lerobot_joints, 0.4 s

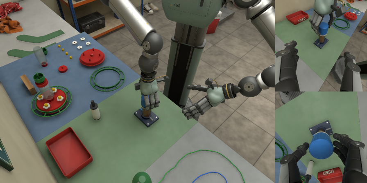R joints 100 8 -112 81 -71 14 115, 557 -15 145, -1 1 -100, 66 75 0, 67, tips 0 -44 145, 23 41 146, 0 41 147, -23 41 147. L joints 30 55 -24 108 -69 12 137, 521 166 206, 19 -80 -58, -97 -24 1, 126, tips 0 76 145, 23 -74 147, 0 -74 147, -23 -74 147. Torso joints 833. Base. Camera 1077 196 862, -58 -29 -76, -45 89 0
{"right_j1.pos": 100.3, "right_j2.pos": 7.6, "right_j3.pos": -112.3, "right_j4.pos": 81.1, "right_j5.pos": -70.6, "right_j6.pos": 13.9, "right_j7.pos": 114.8, "right_grip.pos": 53, "right_thumb_x.pos": 0.0, "right_thumb_y.pos": -43.7, "right_thumb_z.pos": 144.8, "right_index_x.pos": 23.0, "right_index_y.pos": 41.0, "right_index_z.pos": 146.0, "right_middle_x.pos": 0.0, "right_middle_y.pos": 41.4, "right_middle_z.pos": 146.9, "right_ring_x.pos": -23.0, "right_ring_y.pos": 41.1, "right_ring_z.pos": 146.6, "left_j1.pos": 29.8, "left_j2.pos": 54.8, "left_j3.pos": -23.7, "left_j4.pos": 108.0, "left_j5.pos": -69.1, "left_j6.pos": 12.1, "left_j7.pos": 137.4, "left_grip.pos": 100, "left_thumb_x.pos": 0.0, "left_thumb_y.pos": 75.7, "left_thumb_z.pos": 144.9, "left_index_x.pos": 23.0, "left_index_y.pos": -74.1, "left_index_z.pos": 146.5, "left_middle_x.pos": 0.0, "left_middle_y.pos": -74.1, "left_middle_z.pos": 146.5, "left_ring_x.pos": -23.0, "left_ring_y.pos": -74.1, "left_ring_z.pos": 146.5, "t1.pos": 832.9, "forward.pos": 0.0, "left.pos": 0.0, "turn_left.pos": 0.0}

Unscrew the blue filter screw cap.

{"right_j1.pos": 100.3, "right_j2.pos": 7.6, "right_j3.pos": -112.2, "right_j4.pos": 81.1, "right_j5.pos": -70.6, "right_j6.pos": 13.9, "right_j7.pos": 114.6, "right_grip.pos": 42, "right_thumb_x.pos": 0.0, "right_thumb_y.pos": -34.5, "right_thumb_z.pos": 144.9, "right_index_x.pos": 23.0, "right_index_y.pos": 31.9, "right_index_z.pos": 146.2, "right_middle_x.pos": 0.0, "right_middle_y.pos": 33.1, "right_middle_z.pos": 146.9, "right_ring_x.pos": -23.0, "right_ring_y.pos": 32.0, "right_ring_z.pos": 146.6, "left_j1.pos": 29.8, "left_j2.pos": 54.8, "left_j3.pos": -23.7, "left_j4.pos": 108.0, "left_j5.pos": -69.1, "left_j6.pos": 12.1, "left_j7.pos": 137.4, "left_grip.pos": 100, "left_thumb_x.pos": 0.0, "left_thumb_y.pos": 75.8, "left_thumb_z.pos": 144.9, "left_index_x.pos": 23.0, "left_index_y.pos": -74.1, "left_index_z.pos": 146.5, "left_middle_x.pos": 0.0, "left_middle_y.pos": -74.1, "left_middle_z.pos": 146.5, "left_ring_x.pos": -23.0, "left_ring_y.pos": -74.1, "left_ring_z.pos": 146.5, "t1.pos": 832.9, "forward.pos": 0.0, "left.pos": 0.0, "turn_left.pos": 0.0}
